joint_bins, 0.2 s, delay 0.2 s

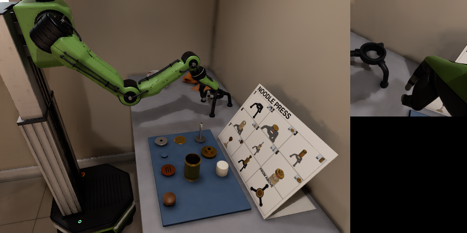R joints 38 5 81 -86 14, 659 -202 138, -5 8 -100, 97 -25 -7, 3, tips 16 33 123, 16 58 124, 6 43 73, -10 41 65. Torso joints 774. Base. Camera 238 -1053 701, 24 78 -58, 96 -29 0

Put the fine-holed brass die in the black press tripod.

106 142 161 115 150 29 128 128 128 128 128 128 128 128 128 128 128 128 128 128 128 128
